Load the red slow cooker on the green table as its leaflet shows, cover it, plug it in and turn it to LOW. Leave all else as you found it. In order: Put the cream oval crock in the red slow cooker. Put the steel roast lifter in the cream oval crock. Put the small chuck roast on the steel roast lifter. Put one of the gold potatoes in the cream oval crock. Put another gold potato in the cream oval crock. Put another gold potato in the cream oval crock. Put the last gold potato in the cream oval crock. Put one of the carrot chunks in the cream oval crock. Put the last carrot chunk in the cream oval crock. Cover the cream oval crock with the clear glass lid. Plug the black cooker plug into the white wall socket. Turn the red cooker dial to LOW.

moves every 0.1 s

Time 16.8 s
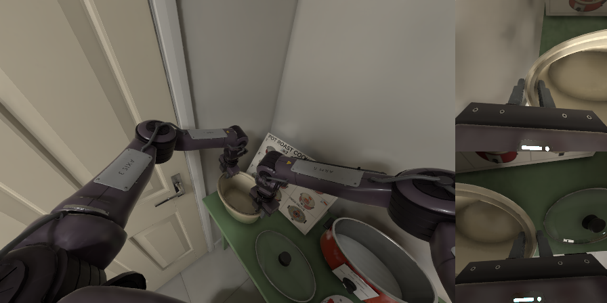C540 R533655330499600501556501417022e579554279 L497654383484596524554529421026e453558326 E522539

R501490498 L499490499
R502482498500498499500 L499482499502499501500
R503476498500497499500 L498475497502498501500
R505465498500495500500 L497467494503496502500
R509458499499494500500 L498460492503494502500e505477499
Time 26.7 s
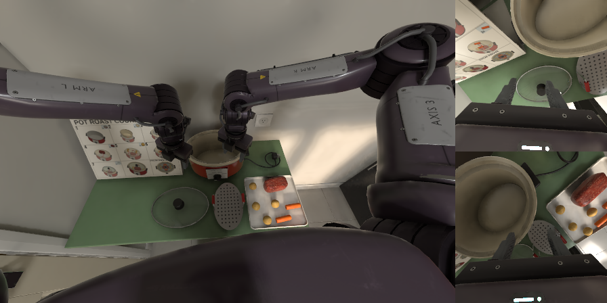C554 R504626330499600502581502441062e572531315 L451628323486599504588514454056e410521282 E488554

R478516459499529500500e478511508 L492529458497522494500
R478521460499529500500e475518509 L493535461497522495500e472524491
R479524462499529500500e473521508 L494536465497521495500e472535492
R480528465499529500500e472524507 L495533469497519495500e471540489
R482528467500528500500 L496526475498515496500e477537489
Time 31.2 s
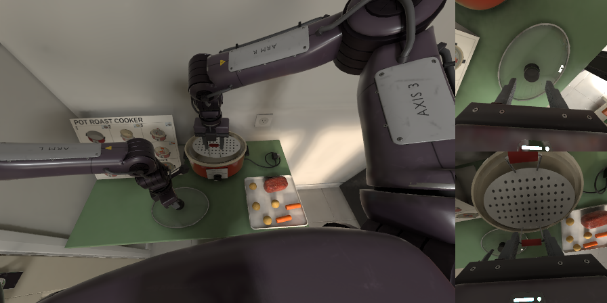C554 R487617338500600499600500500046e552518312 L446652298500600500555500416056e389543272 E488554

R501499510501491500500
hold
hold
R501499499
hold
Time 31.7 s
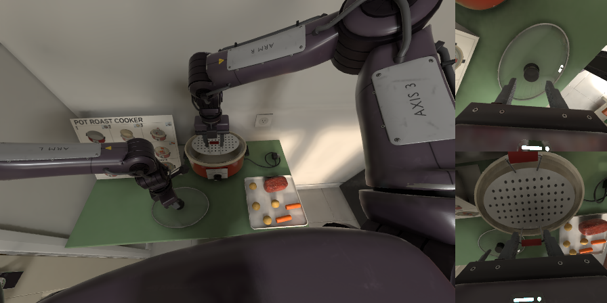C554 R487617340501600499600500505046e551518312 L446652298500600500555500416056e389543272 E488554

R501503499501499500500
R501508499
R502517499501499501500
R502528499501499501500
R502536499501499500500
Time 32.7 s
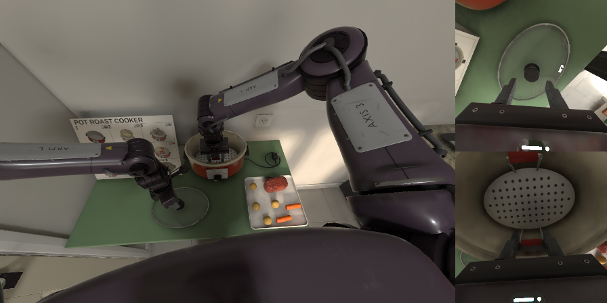C554 R487646340500600501600500507046e546533317 L446652298500600500555500416056e389543272 E488554

R502512498500500500500
R501509499
R501505500e499511502
R501501500e500506501
Re498502500
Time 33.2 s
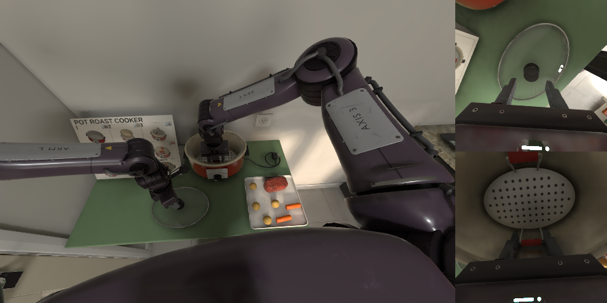C554 R487649340500600500600500507046e545537318 L446652298500600500555500416056e389543273 E488554

hold
hold
R501499499
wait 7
R501499499500500500510
hold
hold
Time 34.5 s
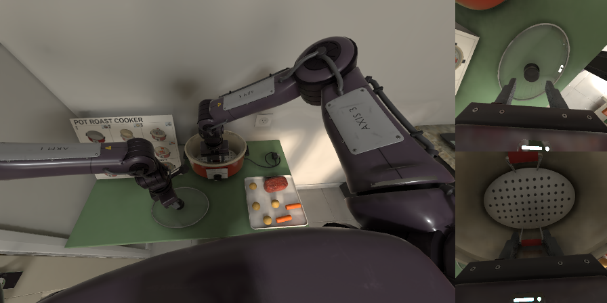C554 R487649340500600500600499507046e545537318 L446651298500600500555500416056e389543272 E488554

hold
hold
hold
R501498499
R501493499
R502485499
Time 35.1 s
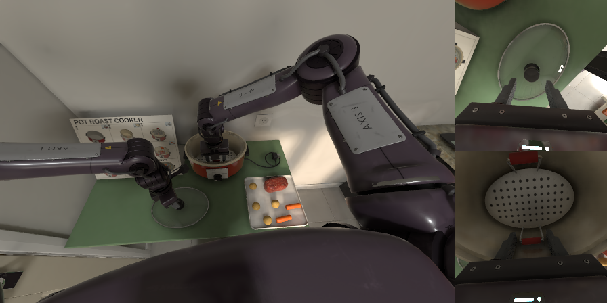C554 R487647340501600500600499507056e546536318 L446652298500600500555500416056e389543272 E488554

R502474499500501500500
R502466498500503500524
R508466497500508500500
R516473495500514500500
R529485491500519500500
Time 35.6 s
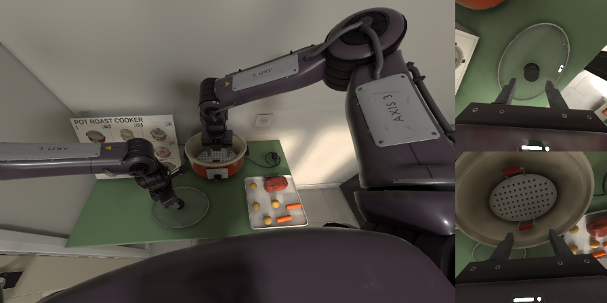C554 R492631338500600501600500491075e553528316 L447652298500600500555500416056e389543272 E488554

R541494488500522500500e539497497
R550498486499525501500e548498493
R555500484499528501500
R556505483500529500500
R555510484500529499500
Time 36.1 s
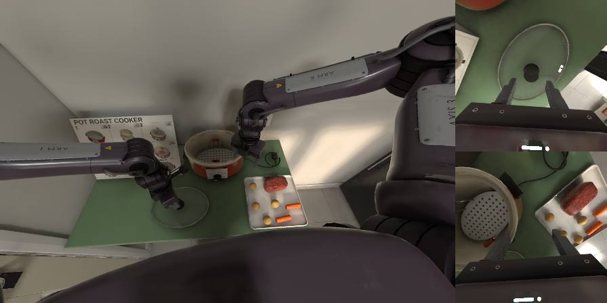C554 R520632331500600501582501443080e580528311 L446651298500600500555500416056e388543272 E488554

R552518484499528499500
R549526485499528500500e544527481
R547531486500529500500e543537478
R545532487500528499500e536533477
R539529488500525500500e528525477
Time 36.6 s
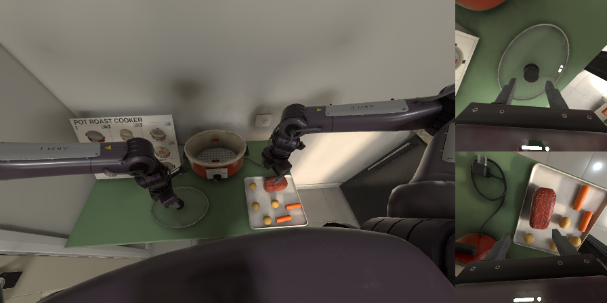C554 R546648323500600500540500408080e605543299 L446651298500600500555500416056e388543272 E488554

R532524490500521500500e523521478
R522516493500514499500
R512509495500508499500
R504503498
R500500499500501500500
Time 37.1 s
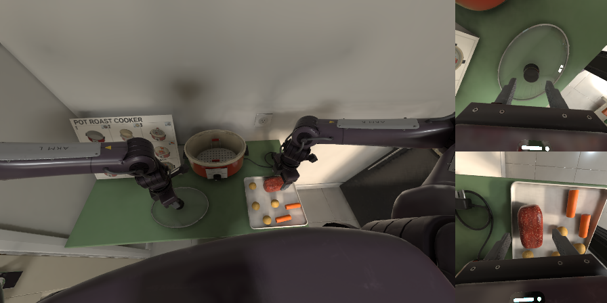C554 R555654321500600499521499402080e612550291 L446651298500600500555500416056e388543273 E488554

hold
hold
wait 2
R498499499
hold
hold
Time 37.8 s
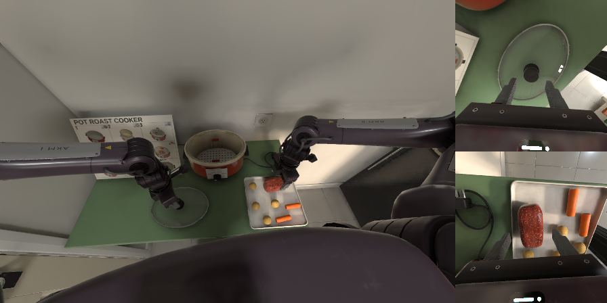C554 R555654321500600499521499402080e612549291 L446651298500600500555500416056e388543272 E488554

R499501499
R499506498501500500500
R499512498
R499520499
R498526499500501500500
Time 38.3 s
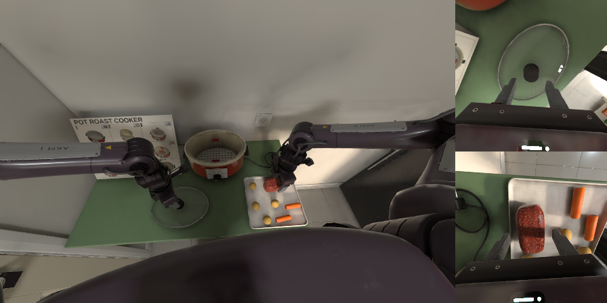C554 R554662321500600500521500402080e611552293 L446651298500600500555500416056e388543273 E488554

R499523499e494514506
R499515499
R500507498
hold
hold
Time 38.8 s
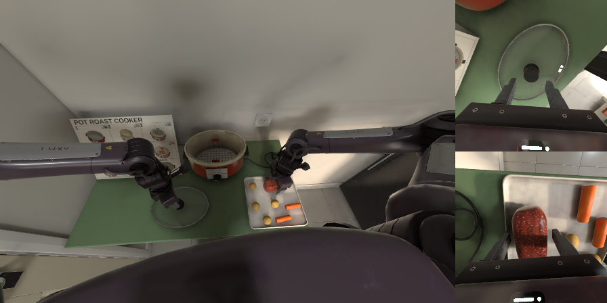C554 R554668321500600500520500402080e609556295 L446651298500600500555500416056e388543273 E488554

R499499499501500500468
hold
R500499499500500500500
hold
hold
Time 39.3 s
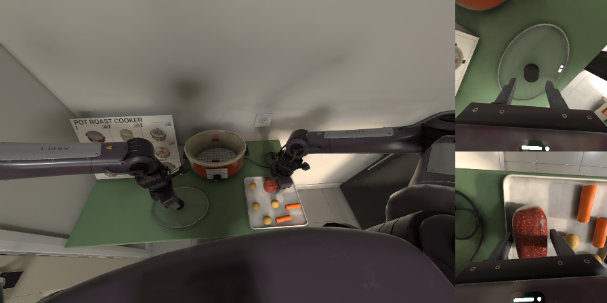C554 R554668321500600500520500402065e609556295 L446652298500600500555500416056e388543273 E488554

hold
hold
hold
hold
hold
R500492499
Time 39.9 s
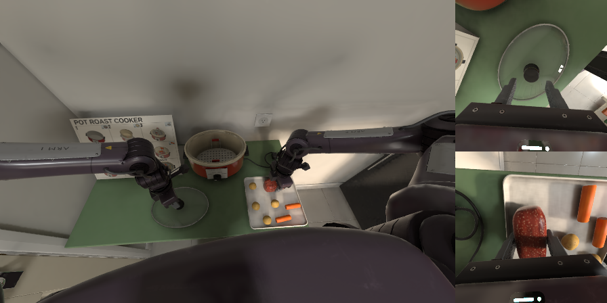C554 R554668321500600500520500402054e609556295 L446652298500600500555500416056e388543272 E488554

R499483499
R496468500
R493454502
R485448506500501500500
R476447510500502500500
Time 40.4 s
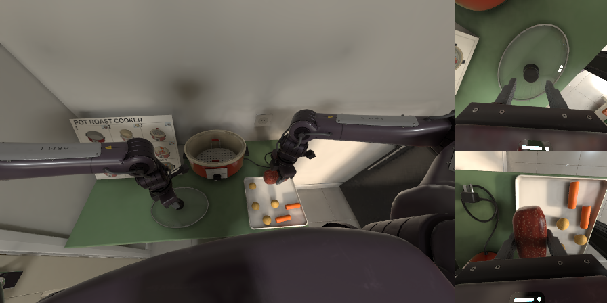C554 R549646323499600501519501402054e611550292 L446651298500600500555500416056e388543273 E488554

R469449513499503499500e478476523
R464453516499503500500e468465527
R458461519500503500500e462461527
R454470521e453465527
R450481523500502500500e447479528
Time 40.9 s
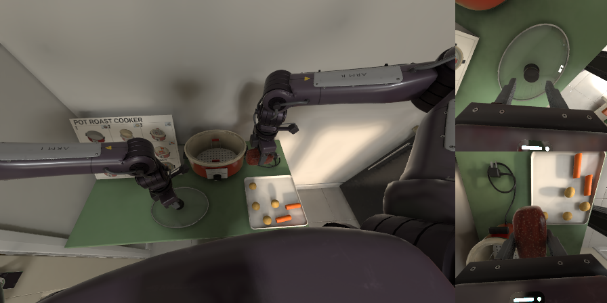C554 R527626334500600500514500401054e594533305 L446651298500600500555500416056e388543272 E488554

R447491525500503500500e446493527
R446498524501503500500e444499523
R446499525501503500500e443500518
R447498524501503501500
R449498523501502501500
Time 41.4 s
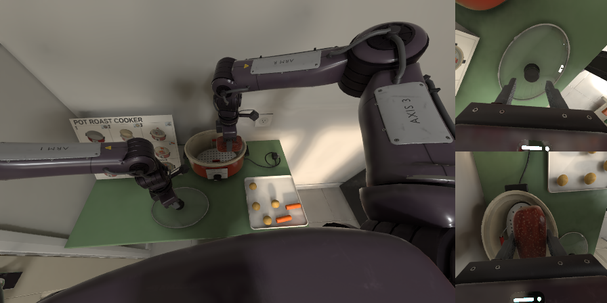C554 R498625348500600500508500400054e564531316 L446651298500600500555500416056e389543272 E488554

R458502519500502500500
R469507514
R484521508
R496535503
R502543500
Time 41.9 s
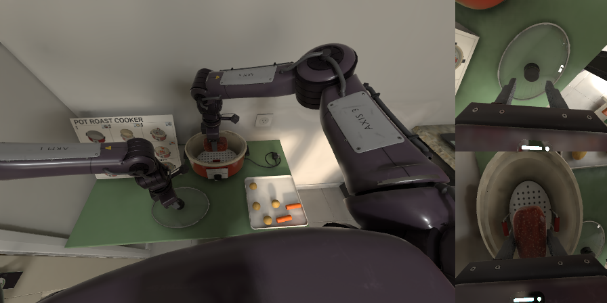C554 R485637354501600499507499400054e546539318 L447651298500600500555500416056e389543272 E488554

R503545499
R503540499
R502531499
R501520498
R501511498
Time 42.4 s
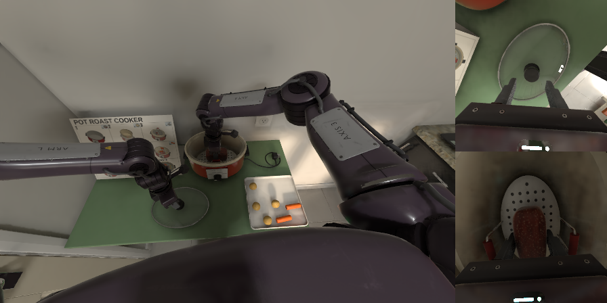C554 R485655354500600499507499400054e543551319 L447651297500600500555500416056e389543272 E488554

R502504499
hold
hold
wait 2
R504499499
hold
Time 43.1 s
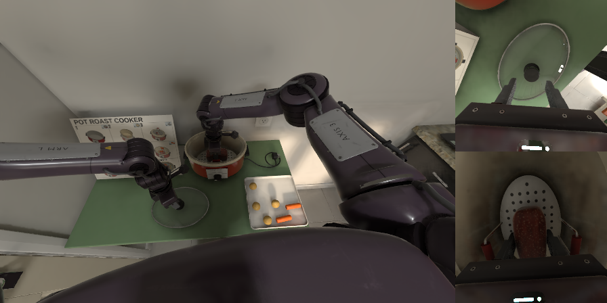C554 R486656354500600500507500400054e543552319 L447651298500600500555500416056e389543272 E488554

hold
hold
R501499498
R501500498500500500510
R501500498500500500506
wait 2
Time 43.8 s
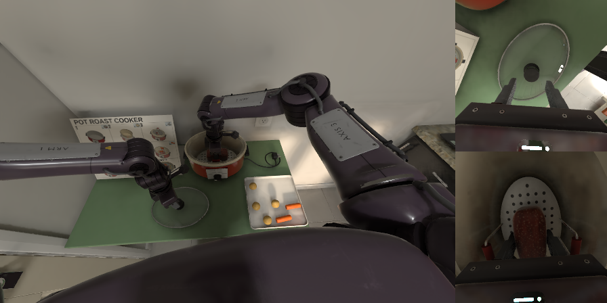C554 R486656354500600500506500400059e543552319 L446651298500600500555500416056e389543272 E488554

hold
hold
R501498499
R502493499
R502485499
R501472499
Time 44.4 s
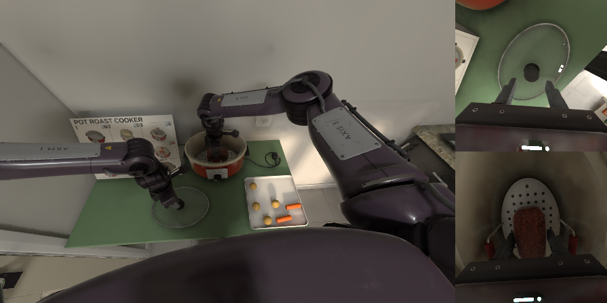C554 R486653354500600500507500400060e544551319 L447651298500600500555500416056e389543272 E488554

R501460498
R503455498500502500500
R506457495500503500488e509475498
R515468488500504500500
R525482481500504500500
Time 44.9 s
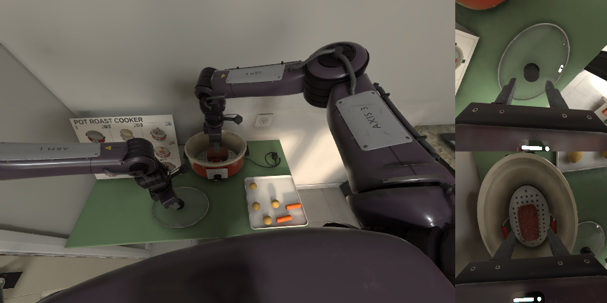C554 R489632352500600500502500400060e552538319 L447651298500600500555500416056e389543272 E488554

R536492473499505500500
R543497467499506500500e545489493
R546500464500506500500e545487489
R545502463500506500500
R543511464499507500500
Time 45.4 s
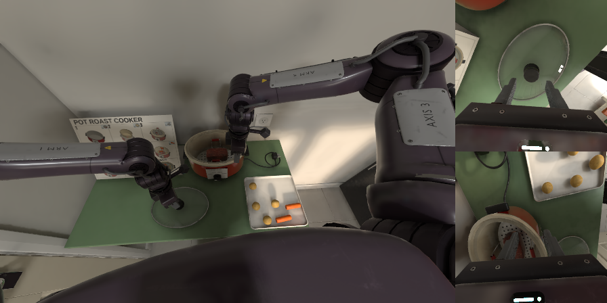C554 R511630334500600501491501400048e577534314 L446651298500600500555500416056e388543272 E488554

R539521468499507500500
R531535475499506500500
R523546482500506499500
R516547487500506499500
R511542490500505500500
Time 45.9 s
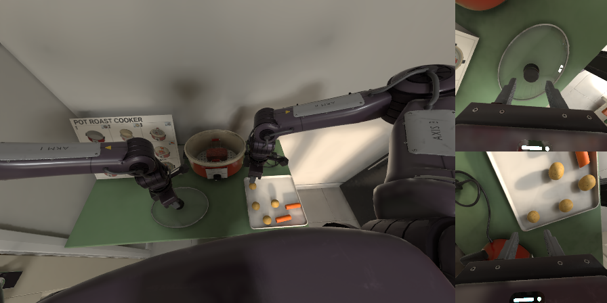C554 R527651322500600500479500402048e590545310 L446651298500600500555500416056e388543272 E488554

R507531492500504500500
R505518494
R502508497
hold
hold
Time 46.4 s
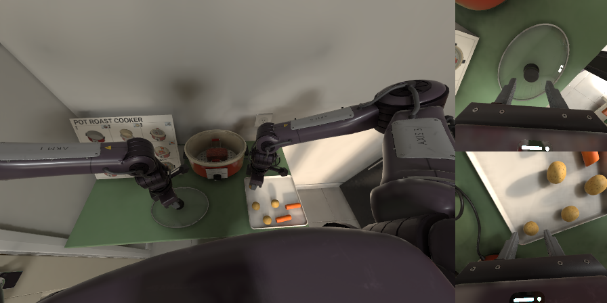C554 R529661320500600500476500403048e590551310 L446651298500600500555500416056e388543272 E488554

hold
hold
hold
R499499499
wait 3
R500504499
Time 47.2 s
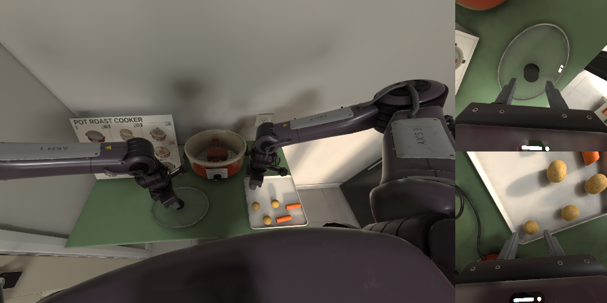C554 R529661320500600500476500403048e590551310 L446651298500600500555500416056e388543272 E488554

R500509499
R500516499501501501500
R501521499
R501518499500500500500
R500511499
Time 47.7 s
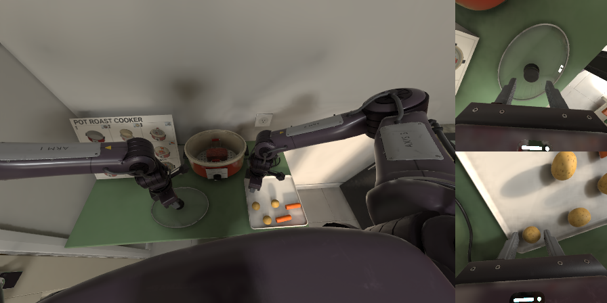C554 R529670320500600500475500403048e589556311 L446651298500600500555500416056e388543272 E488554

R500505498
hold
hold
R500499499500500500481
hold
hold
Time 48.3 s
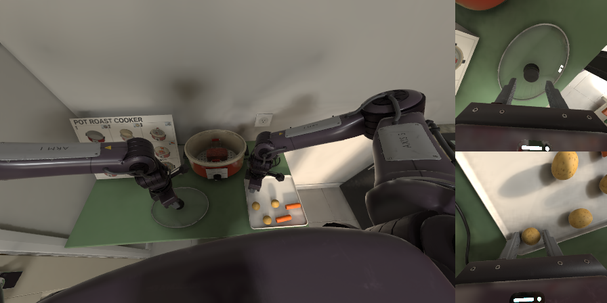C554 R529671320500600500475500403037e588556311 L446651298500600500555500416056e388543272 E488554

hold
hold
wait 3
R500493499e500494501
R500484499e501490500
R499471500e505484499
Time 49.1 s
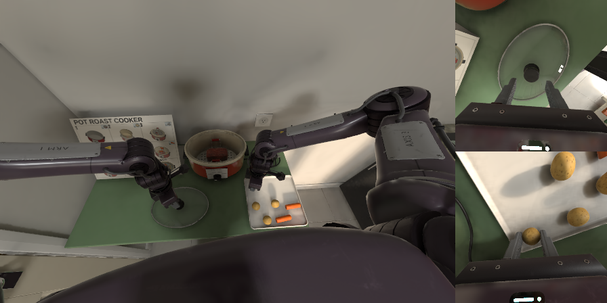C554 R529667320500600500475500403034e589554311 L446651298500600500555500416056e388543272 E488554

R498459500e508480496 Le501501501
R497451500500504501500e509476494
R495446502500507501500
R491445505499509501500
R486449507499509502500
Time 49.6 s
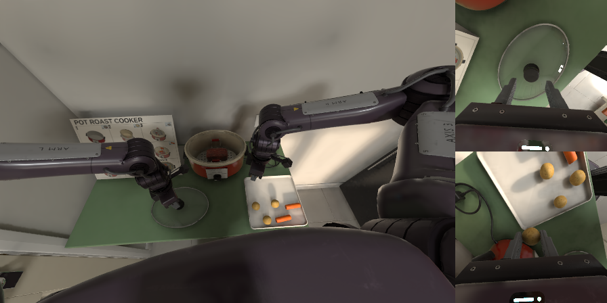C554 R526641322498600500466499406034e594542308 L446652298500600500555500416056e388544273 E488554

R476459513499509502500
R467472520499509502500
R458485526500509502500e461492518
R453495528500510502500e454497519
R451499529500510502500e453501517
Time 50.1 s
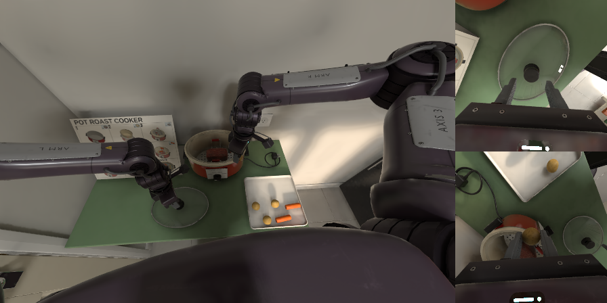C554 R507627334494600500450497414034e579536314 L446652298500600500555500416056e388544272 E488554

R451499529501509502500
R453499529501509503500
R453499529500510503500
R455499528500510502500
R458501526501509502500
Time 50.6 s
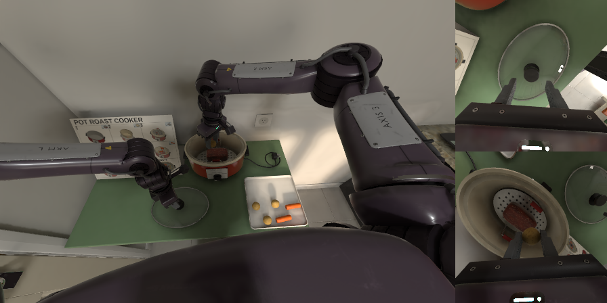C554 R480627350490600500435494424034e552539319 L446651298500600500555500416056e389544272 E488554

R467507520501506502500
R478514514501504501500
R489527507
R495538502e483521499
R497544501e483525497
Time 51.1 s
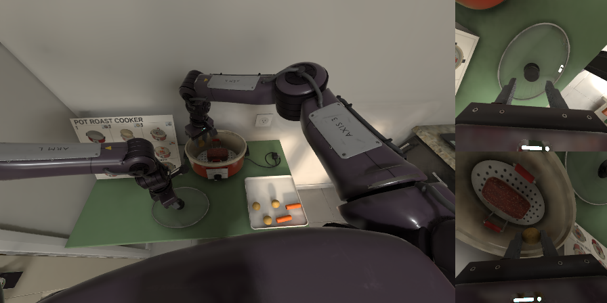C554 R469639357489599501430493429034e536548318 L447652298500600500555500416056e389544272 E488554

R497544500e483527495
R497537499
R498527499
R500518499
R501511499
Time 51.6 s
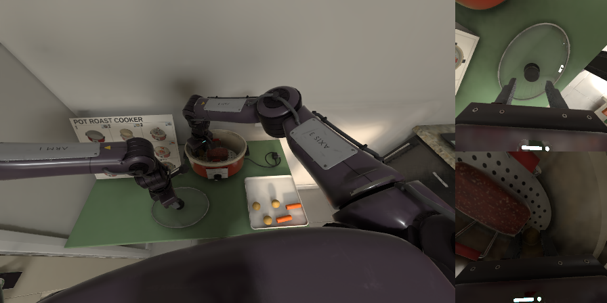C554 R466657358489599502430493429034e530558315 L447651298500600500555500416056e389543272 E488554

hold
R502500499
hold
hold
hold
hold
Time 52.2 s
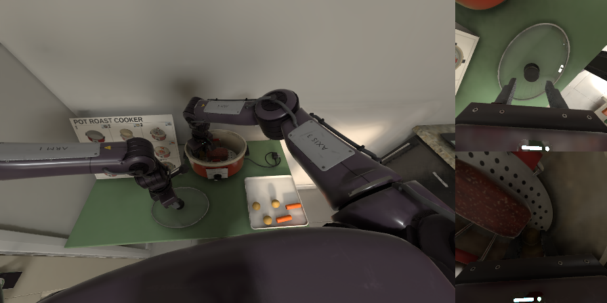C554 R466659358489599502430494429034e529559315 L447651298500600500555500416056e389543272 E488554

R503499498
hold
hold
R502499498
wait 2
R502499499500500501510
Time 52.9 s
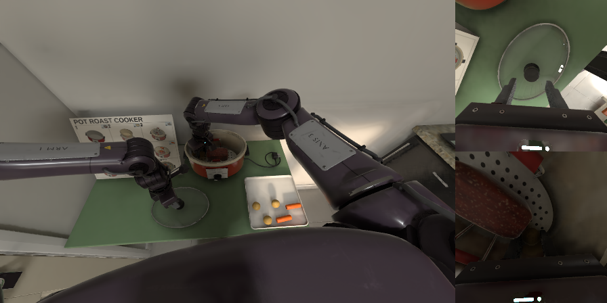C554 R467659358489599502430494429034e530559315 L447651298500600500555500416056e389543272 E488554

R502499499500500501506
R502499498500500500500
R501499498
hold
hold
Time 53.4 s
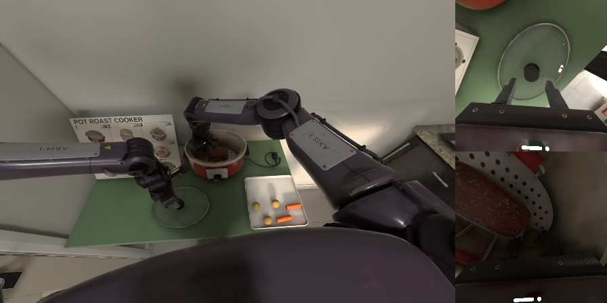C554 R467659358489599502430493429040e530559316 L447651298500600500555500416056e389543272 E488554

R502496498
R503490498
R505478499
R506464499
R507455497500499500500
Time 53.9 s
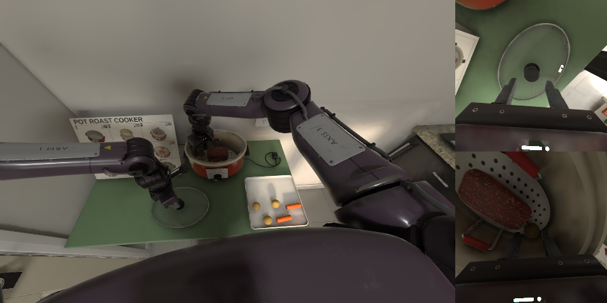C554 R468649358489599502430493429040e534554317 L447651298500600500555500416056e389543272 E488554

R508451496500497499500e509470502
R512457492500496499512e511471501
R518470485500495499500
R527483475500494498500
R535493467500493498500
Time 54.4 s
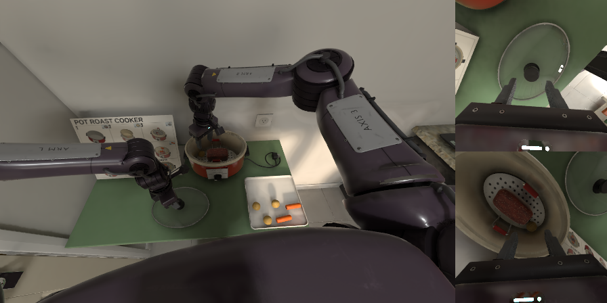C554 R476631351491600502436495423052e548540319 L447652298500600500555500416056e389544272 E488554

R540499461499492498500
R542499458499492498500
R541500458500492498500e540496495
R541501458500491498500e538494492
R541505458499491498500
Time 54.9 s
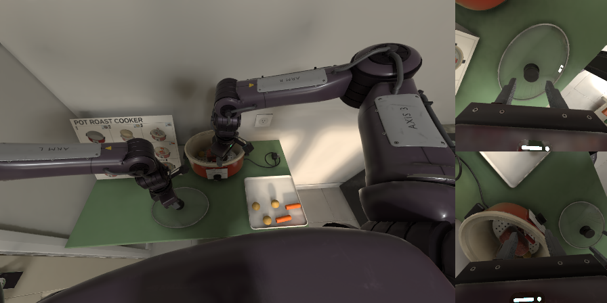C554 R498630329494600501449498414052e571538317 L446652298500600500555500416056e388544272 E488554

R540511460499492498500
R538520462500492498500
R535529465500492498500
R532535468500492498500e518515494
R530538469500491498500
